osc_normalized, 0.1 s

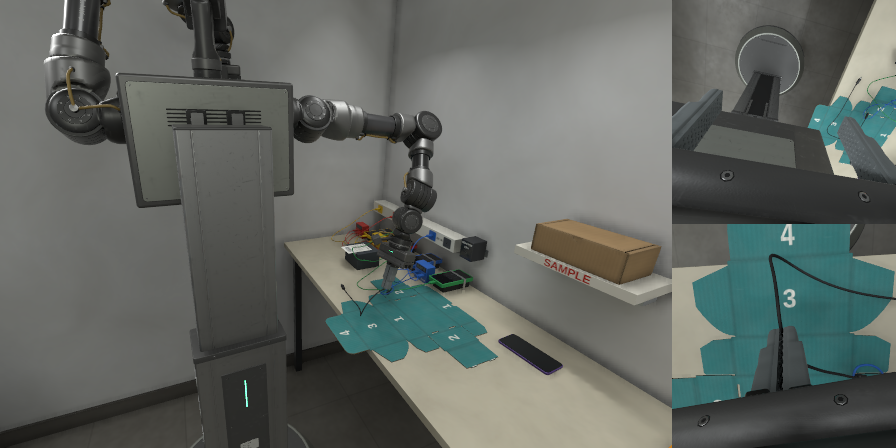R -87 -455 143, -4 29 -96, 99 15 0, 2. L 260 -58 639, 0 0 -100, 0 -100 0, 110. Base. Camera -855 106 653, 85 -42 -32, -44 -90 3

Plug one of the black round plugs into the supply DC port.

[-0.039, 0.024, -0.085, 0.000, 0.000, 0.000, 1.00, 0.000, 0.000, 0.000, 0.000, 0.000, 0.000, -1.00, 0.000, 0.000, 0.000]
